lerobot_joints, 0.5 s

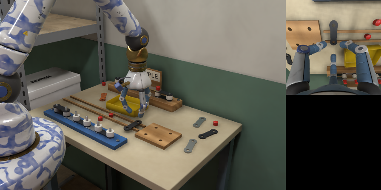R joints 17 28 4 113 -3 39 -71, 474 -100 61, 1 0 -100, 51 86 1, 40, tips 0 -29 147, 24 14 147, -24 14 146. Torso joints 516. Base. Camera -257 -718 536, 71 58 -40, 63 -77 0
{"j1.pos": 17.2, "j2.pos": 27.7, "j3.pos": 4.2, "j4.pos": 112.7, "j5.pos": -2.6, "j6.pos": 39.1, "j7.pos": -70.6, "grip.pos": 28, "thumb_x.pos": 0.0, "thumb_y.pos": -28.6, "thumb_z.pos": 146.6, "index_x.pos": 23.9, "index_y.pos": 14.0, "index_z.pos": 146.7, "middle_x.pos": -23.9, "middle_y.pos": 14.1, "middle_z.pos": 146.4, "t1.pos": 516.0, "forward.pos": 0.0, "left.pos": 0.0, "turn_left.pos": 0.0}

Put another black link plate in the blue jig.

{"j1.pos": 16.9, "j2.pos": 32.6, "j3.pos": 3.9, "j4.pos": 114.1, "j5.pos": -3.3, "j6.pos": 32.8, "j7.pos": -70.0, "grip.pos": 28, "thumb_x.pos": 0.0, "thumb_y.pos": -29.0, "thumb_z.pos": 146.5, "index_x.pos": 23.7, "index_y.pos": 14.1, "index_z.pos": 146.7, "middle_x.pos": -24.1, "middle_y.pos": 14.1, "middle_z.pos": 146.3, "t1.pos": 516.0, "forward.pos": 0.0, "left.pos": 0.0, "turn_left.pos": 0.0}
